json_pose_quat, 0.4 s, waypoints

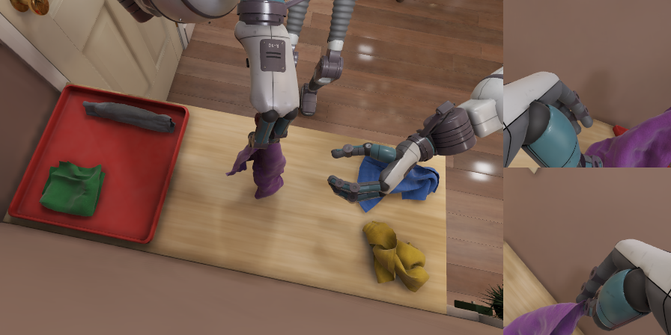R 778 -173 327, 23 -9 -97, 94 26 20, 0, tips 19 62 148, 32 69 156, 5 64 154. L 769 10 170, -6 -95 -31, -100 6 1, 44, tips 21 -25 153, 30 -90 155, 6 -90 154. Base. Camera 980 -177 765, -29 -1 -96, -14 99 3
{"right": {"position": [0.778, -0.173, 0.327], "rotation": [0.119, 0.606, 0.786, 0.036], "gripper": 0.000, "thumb": [0.019, 0.062, 0.148], "index": [0.032, 0.069, 0.156], "middle": [0.005, 0.064, 0.154]}, "left": {"position": [0.769, 0.010, 0.170], "rotation": [0.430, 0.556, -0.587, 0.402], "gripper": 0.044, "thumb": [0.021, -0.025, 0.153], "index": [0.030, -0.090, 0.155], "middle": [0.006, -0.090, 0.154]}, "base": [0.000, 0.000, 0.000]}

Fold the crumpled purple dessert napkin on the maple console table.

{"right": {"thumb": [0.025, 0.082, 0.138], "index": [0.029, 0.044, 0.144], "middle": [0.007, 0.055, 0.149]}, "left": {"middle": [0.006, -0.090, 0.155]}}
